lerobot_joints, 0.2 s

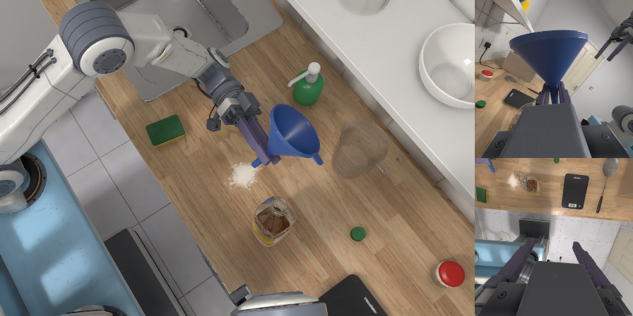R joints 28 -8 89 0 99 -28, 521 -315 530, 0 0 -100, 0 -100 0, 80. L joints -4 51 97 91 95 -106, 720 -86 340, -9 -99 9, -74 13 66, 17. Torso joints 874. Camera 504 -276 1094, 21 28 -94, 82 -57 1
{"right_j1.pos": 28.3, "right_j2.pos": -7.7, "right_j3.pos": 89.1, "right_j4.pos": 0.0, "right_j5.pos": 98.6, "right_j6.pos": -28.3, "right_grip.pos": 100, "left_j1.pos": -3.7, "left_j2.pos": 50.7, "left_j3.pos": 96.7, "left_j4.pos": 91.3, "left_j5.pos": 95.1, "left_j6.pos": -105.9, "left_grip.pos": 21, "t1.pos": 874.1}

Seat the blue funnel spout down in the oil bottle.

{"right_j1.pos": 28.3, "right_j2.pos": -7.7, "right_j3.pos": 89.0, "right_j4.pos": 0.0, "right_j5.pos": 98.6, "right_j6.pos": -28.3, "right_grip.pos": 100, "left_j1.pos": -10.1, "left_j2.pos": 51.5, "left_j3.pos": 92.9, "left_j4.pos": 92.9, "left_j5.pos": 95.2, "left_j6.pos": -127.5, "left_grip.pos": 0, "t1.pos": 874.1}
